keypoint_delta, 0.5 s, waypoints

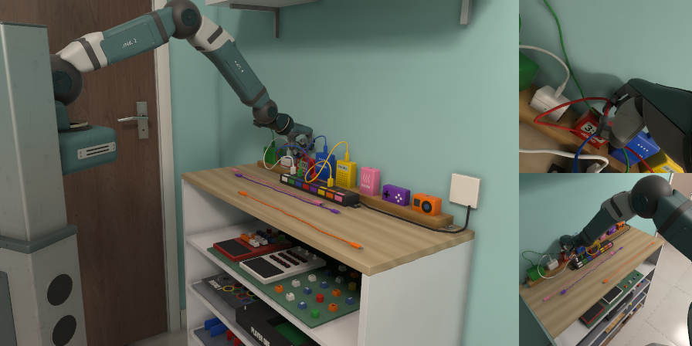R 151 294 1441, 24 94 23, 81 -33 48, 1, tips 16 35 107, 19 57 109, 7 45 62. Base. Camera 376, 0 24 97, 100 -1 0

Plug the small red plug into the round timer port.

R500504500502497506495500501t506527480i506474479m500500499 B500500500
